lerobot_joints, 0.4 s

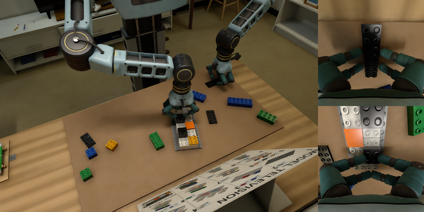R joints 66 24 -93 92 -114 79 -1, 434 -55 48, 2 -3 -100, -31 -95 2, 20, tips 19 -16 108, 19 20 108, -19 6 104, -19 -6 104. L joints 63 61 -108 124 -127 65 76, 305 210 5, 0 0 -100, 100 4 0, 32, tips 19 24 109, 19 -24 109, -19 -24 110, -19 24 109. Torso joints 739. Base. Camera 879 -294 682, -62 22 -75, 39 92 -5
{"right_j1.pos": 66.5, "right_j2.pos": 23.7, "right_j3.pos": -93.4, "right_j4.pos": 91.7, "right_j5.pos": -113.7, "right_j6.pos": 79.5, "right_j7.pos": -0.8, "right_grip.pos": 18, "right_thumb_x.pos": 18.5, "right_thumb_y.pos": -16.1, "right_thumb_z.pos": 107.8, "right_index_x.pos": 18.6, "right_index_y.pos": 20.1, "right_index_z.pos": 108.2, "right_middle_x.pos": -18.6, "right_middle_y.pos": 6.1, "right_middle_z.pos": 104.5, "right_ring_x.pos": -18.6, "right_ring_y.pos": -6.3, "right_ring_z.pos": 104.5, "left_j1.pos": 63.0, "left_j2.pos": 60.6, "left_j3.pos": -108.0, "left_j4.pos": 123.8, "left_j5.pos": -127.2, "left_j6.pos": 65.3, "left_j7.pos": 76.2, "left_grip.pos": 29, "left_thumb_x.pos": 18.6, "left_thumb_y.pos": 24.0, "left_thumb_z.pos": 109.5, "left_index_x.pos": 18.6, "left_index_y.pos": -24.0, "left_index_z.pos": 109.5, "left_middle_x.pos": -18.6, "left_middle_y.pos": -23.9, "left_middle_z.pos": 109.5, "left_ring_x.pos": -18.6, "left_ring_y.pos": 24.2, "left_ring_z.pos": 109.4, "t1.pos": 739.0, "forward.pos": 0.0, "left.pos": 0.0, "turn_left.pos": 0.0}

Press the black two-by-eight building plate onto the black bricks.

{"right_j1.pos": 66.7, "right_j2.pos": 23.7, "right_j3.pos": -93.0, "right_j4.pos": 91.6, "right_j5.pos": -113.1, "right_j6.pos": 79.7, "right_j7.pos": -1.3, "right_grip.pos": 26, "right_thumb_x.pos": 18.5, "right_thumb_y.pos": -22.0, "right_thumb_z.pos": 107.6, "right_index_x.pos": 18.6, "right_index_y.pos": 25.5, "right_index_z.pos": 109.1, "right_middle_x.pos": -18.6, "right_middle_y.pos": 13.5, "right_middle_z.pos": 105.0, "right_ring_x.pos": -18.6, "right_ring_y.pos": -13.8, "right_ring_z.pos": 105.0, "left_j1.pos": 62.9, "left_j2.pos": 60.7, "left_j3.pos": -108.1, "left_j4.pos": 123.8, "left_j5.pos": -127.3, "left_j6.pos": 65.1, "left_j7.pos": 76.2, "left_grip.pos": 4, "left_thumb_x.pos": 18.6, "left_thumb_y.pos": 14.5, "left_thumb_z.pos": 107.4, "left_index_x.pos": 18.6, "left_index_y.pos": -12.4, "left_index_z.pos": 106.3, "left_middle_x.pos": -18.6, "left_middle_y.pos": -12.1, "left_middle_z.pos": 106.1, "left_ring_x.pos": -18.6, "left_ring_y.pos": 12.9, "left_ring_z.pos": 106.1, "t1.pos": 738.8, "forward.pos": 0.1, "left.pos": 0.0, "turn_left.pos": 0.0}
